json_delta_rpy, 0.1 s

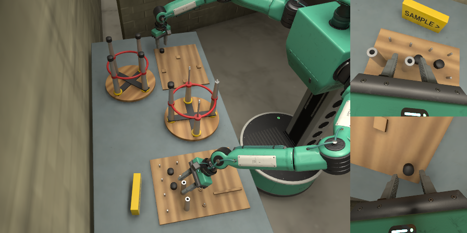R 662 -605 55, 0 0 -100, 92 40 0, 47. L 834 316 82, 70 -3 -71, -4 -100 0, 47. Base. Camera 1021 787 1172, -19 -59 -79, -95 30 0

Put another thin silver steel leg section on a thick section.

{"left": {"position": {"x": -0.2, "y": -0.2, "z": -1.3}}}
